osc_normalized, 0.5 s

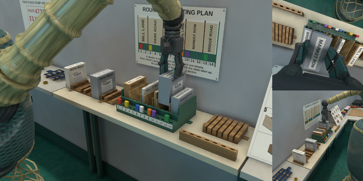R 726 -247 221, -1 0 -100, -29 96 0, 57. Base. Camera 46 -1018 585, 50 77 -40, 83 -56 -3

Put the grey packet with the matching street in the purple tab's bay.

[-0.006, -0.004, -0.395, -0.004, -0.017, 0.000, 0.03, 0.000, 0.000, 0.000]
